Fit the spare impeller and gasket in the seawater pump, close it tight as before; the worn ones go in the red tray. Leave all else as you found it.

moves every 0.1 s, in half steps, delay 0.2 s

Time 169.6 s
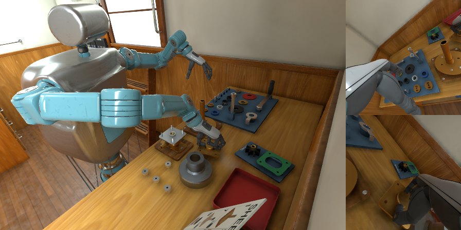C533 R528636387499600500592501461021t517522607i517571608m506544564e466556343 L527591480500600500405500531096t515512623i521394624m504394625e472582541

R500500500
R499500503
hold
hold
hold
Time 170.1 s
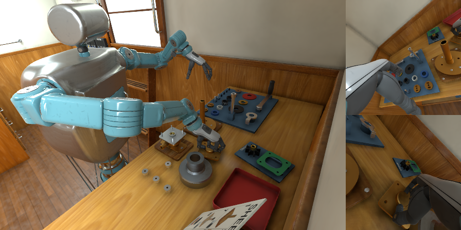C533 R528638387499600500592500460021t517522607i517571608m506544564e465559342 L527591480500600500405500531096t515512623i521394624m504394625e471582541

hold
R500496500
hold
R498496501
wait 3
R499500498497496499500
R499504498497492497500
R500508500497494497500
R498510501
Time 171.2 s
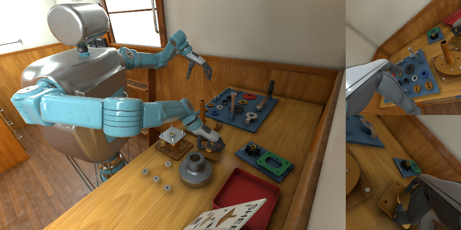C533 R528638387500600499593499462021t517522607i517571608m506544564e465559342 L527591480500600500405500531096t515512623i521394624m504394625e471582541

R498510501
R500510500t500518493i503484493m500501499
R500506500t500506498i501494498m500500499
Rt500499500i500501500m500499500
Rm500499501
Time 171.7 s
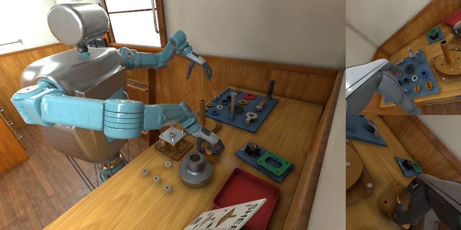C533 R528641387501600498593498464021t517522607i517571608m506545563e465561343 L527591480500600500405500531096t515512623i521394624m504394625e471582541

Rt500498500i500502500
Rt500497500i500502500
Rt499495500i499505499m500500502
Rm500500505
Ri500502500m500500506
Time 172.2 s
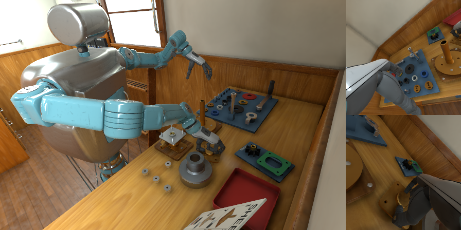C533 R528641387501600498593498464026t516519607i516575608m506544564e465561343 L527591480500600500405500531096t515512623i521394624m504394625e471582541

Rm500500506
Rm500500505
Rm500500504
hold
hold
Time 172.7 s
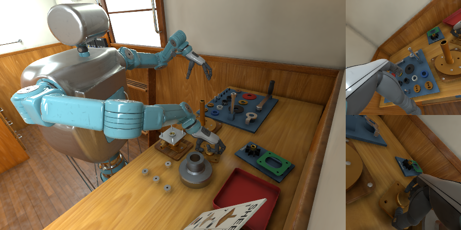C533 R528641387501600498593498464030t516516607i516578608m506544573e465561343 L527591480500600500405500531096t515512623i521394624m504394625e471582541

R500492500t500501500i500498499
R500480500t501506499i501494498m500500498
R500460500t500501500i500498500m500500501
R496444501t501507498i501494499m500500499
R477432508500506500500t500499499i499503501m500500501
R455424518500512500500
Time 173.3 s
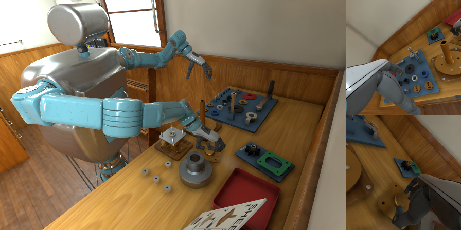C533 R527636387501600498593498464025t516519607i517574606m506544573e465558342 L527591480500600500405500531096t515512623i521394624m504394625e471582541

R436420524501516502500
R425422528501520502500
R414438532501524502500
R406458535503526501500
R404482535503524501500
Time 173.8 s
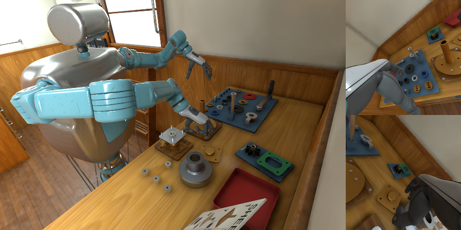C533 R513615392501600498588498452027t516518606i516576607m506544574e463543341 L527591480500600500405500531096t515512623i521394624m504394625e471582541

R408500534501522504500
R431514526501518504500
R457522517501512502500e509508526
R479520507
R494510502500502500500
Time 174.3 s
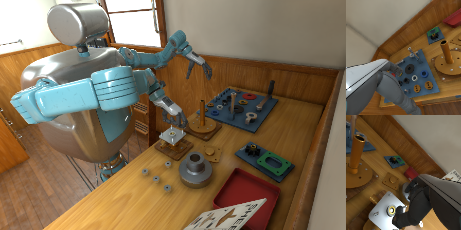C533 R492612400500600500577500437027t516518606i516576607m506544574e465542347 L527591480500600500405500531096t515512623i521394624m504394625e471582541

hold
R500502500
hold
hold
hold
R500508500
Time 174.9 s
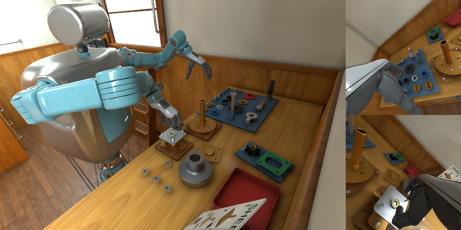C533 R489615401500600500576500435027t516518606i516576607m506544574e466543349 L527591480500600500405500531096t515512623i521394624m504394625e472582541

R500516500
R499528498
R501536497
R501538497
R500532500
R500520500
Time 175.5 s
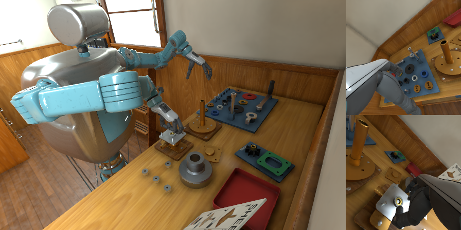C533 R489621401500600500576500435027t516518606i516576607m506544574e467546350 L527591480500600500405500531096t515512623i521394624m504394625e472582541

R500512500
hold
hold
Rt500502500i500498501
Rt501504500i501496501
hold
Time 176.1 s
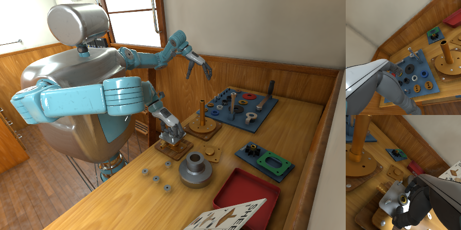C533 R490625401500600500576500435027t516518606i516576607m506544574e467549350 L527591480500600500405500531096t515512623i521394624m504394625e471582541

R498504501501500502500t501503500i501496501
Ri500496501
Ri500496501
Rt500501501i500496501
Rt500503500i500496501
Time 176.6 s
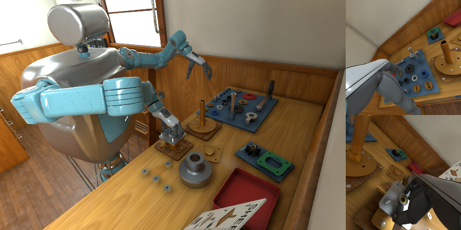C533 R490625400500600500576500434019t517523606i517570607m506544574e467549350 L527591480500600500405500531096t515512623i521394624m504394625e472582541

Rt500504500i500496501
Rt500504500i500496501
Rt500500499i500499500
Rt500502499i500498499m500500497
hold
Rt500503499i500497499m500500497
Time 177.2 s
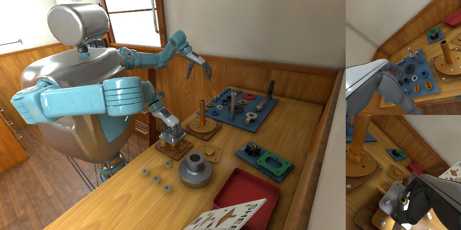C533 R490625400500600500575500434016t517525606i517566607m506544573e467549350 L527591480500600500405500531096t515512623i521394624m504394625e472582541

Rm500500497
Rm500500497
Rm500500497
hold
R500500500m500500497
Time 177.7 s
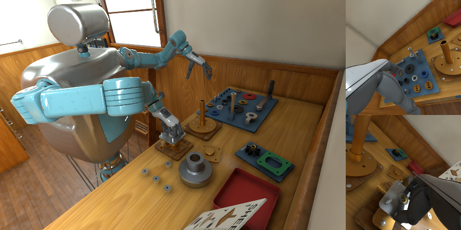C533 R490625401500600501576500434014t517526606i517567607m506544568e467549350 L527591480500600500405500531096t515512623i521394624m504394625e472582541

R500496500
R500488500
R500482500t500501500i500497500
R500480500t501500500m500500501
R500480500t500500499
R500480500m500500502
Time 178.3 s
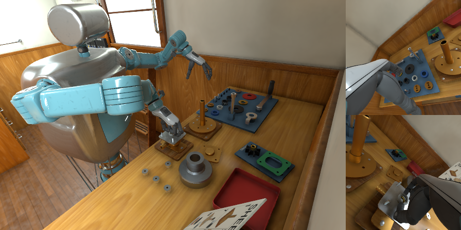C533 R490623401500600500576500435014t517526606i517567607m506544565e467548350 L527591480500600500405500531096t515512623i521394624m504394625e472582541

R500478500t499501500
R500478500
R499480498
R500480500
R500480500
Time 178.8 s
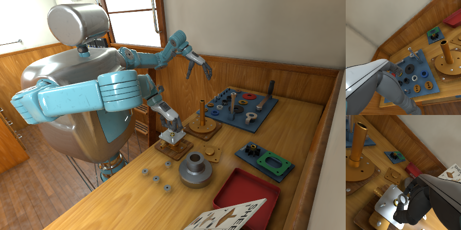C533 R489617401500600501576501435015t517526607i517567608m506544567e466544349 L527591480500600500405500531096t515512623i521394624m504394625e472582541

R499480498
R497482491
R492486471
R488492447
R483502426
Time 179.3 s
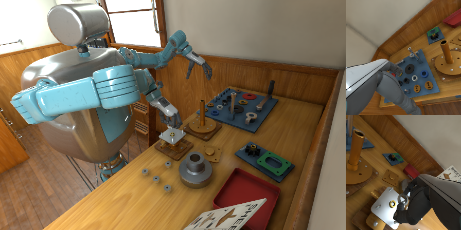C533 R489612400500600500576501435015t517526607i517567608m506544567e465542347 L527591480500600500405500531096t515512623i521394624m504394625e472582541

R480514416
R478534417
R480554424
R482568430i501496499
R483572432t500502499i501496498m500500499
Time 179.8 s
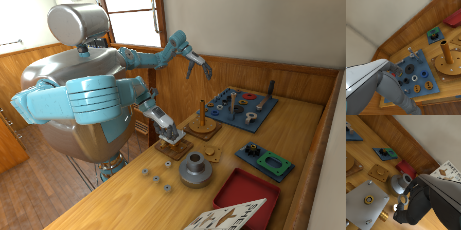C533 R484616379500600501576501435015t517526607i517567608m506544567e456543326 L527591480500600500405500531096t515512623i521394624m504394625e471582541

R484572440t500501499i501497499
R487568451
R492558471i500498499m500500501
R497546486
R499530496
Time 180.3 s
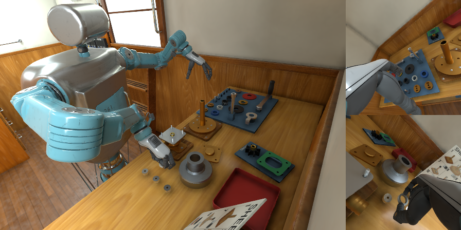C533 R480635364500600501576501435014t517526607i518566608m506544567e450554316 L527591480500600500405500531096t515512623i521394624m504394625e471582541

R500514500
hold
hold
hold
R500502500
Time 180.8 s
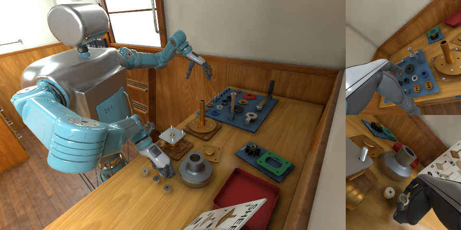C533 R480640363500600500576501435015t517526606i517567608m506544568e450557316 L527591480500600500405500531096t515512623i521394624m504394625e472582541

R500506500
R500508500
R500508500
R500510500
R500510500
Rt500501500i500499500
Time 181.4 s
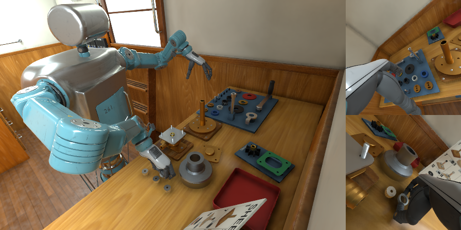C533 R480642363500600500576501435015t517526606i517567608m506544568e451558317 L527591480500600500405500531096t515512623i521394624m504394625e472582541

Rt500499500i500501500
Rt500498500i500502500
Rt500497500i500502500
Ri500503500
Rt499495500i499507500m500500501
Rt499495500i499509500m500500504
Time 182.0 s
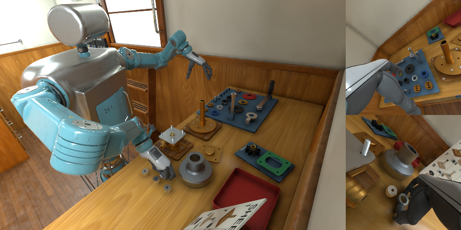C533 R480643363500600500576501435018t517523607i517568607m506544568e451559317 L527591480500600500405500531096t515512623i521394624m504394625e472582541

Ri498509500m500500505
Rm500500504
Rt500499500i499504500m500500503
hold
Ri500500501
